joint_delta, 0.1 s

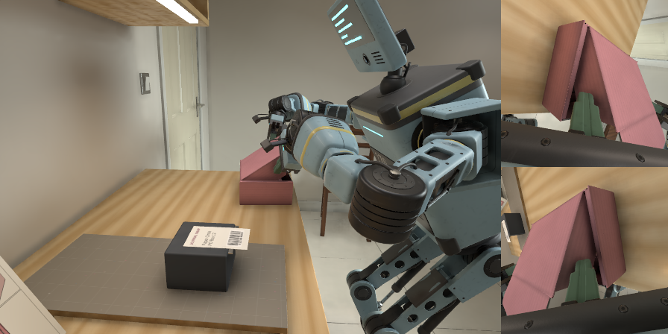R joints 110 67 -72 120 109 -59 48, 474 -186 967, 17 67 -72, 7 -74 -67, 0. L joints 108 48 -70 130 78 -62 93, 456 63 966, 30 -62 -72, 8 -74 67, 0. Torso joints 355. Base. Camera 503 926 1228, 4 -96 -29, -100 -4 1

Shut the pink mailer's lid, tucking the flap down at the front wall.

R519503494490510477418515 L500516520413655487337500 B500500500
